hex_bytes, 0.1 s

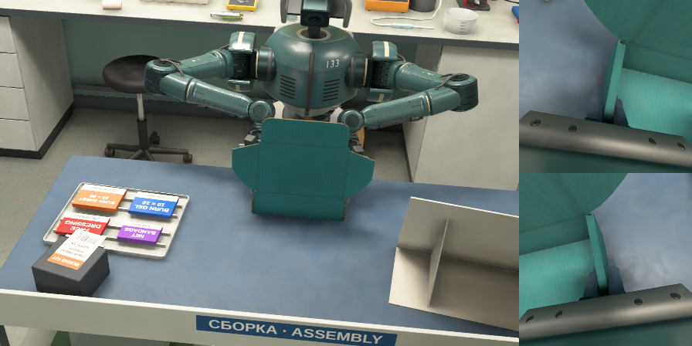R 24 984 1321, -5 87 -49, -100 0 10, 10. L 252 989 1295, -5 86 -51, -100 0 10, 9. Base. Camera 1013, 2 57 82, 100 -3 0

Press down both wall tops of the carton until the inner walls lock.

7E4804829800800800EBE800800800800800800EF2800800800
